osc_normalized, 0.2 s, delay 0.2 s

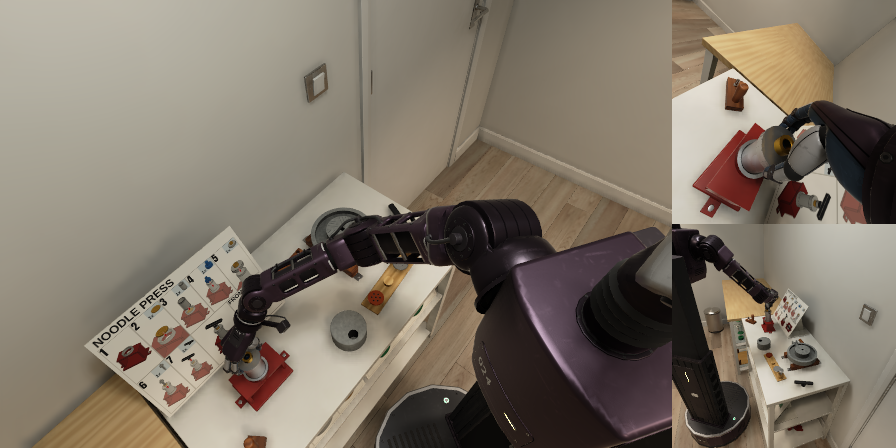R 493 -290 168, -1 0 -100, 84 54 -1, 51, tips 11 6 105, 20 69 105, 6 70 105, -9 36 47, -18 35 43. Base. Camera 315 73 1097, -11 -59 -80, -96 27 -7

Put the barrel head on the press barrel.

[0.001, -0.009, 0.006, -0.007, -0.003, -0.658, 0.09, 0.011, 0.000, -0.001, 0.000, 0.000, 0.000, 0.000, 0.000, 0.000, 0.000, 0.000, 0.000, 0.000, 0.000, 0.000, 0.000, 0.000, 0.000]
